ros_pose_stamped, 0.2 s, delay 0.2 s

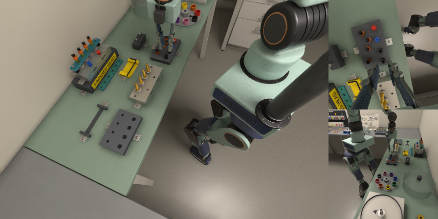R 372 118 951, 0 1 -100, -91 -41 -1, 25. Camera -26 465 1430, 35 -27 -90, -68 -73 -5
pose: {position: {x: 0.3719, y: 0.1176, z: 0.9508}, orientation: {x: -0.841, y: 0.542, z: 0.002, w: 0.005}}
gripper: {position: 0.0255}

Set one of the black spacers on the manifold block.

pose: {position: {x: 0.3717, y: 0.1177, z: 0.9284}, orientation: {x: -0.841, y: 0.541, z: -0.002, w: 0.004}}
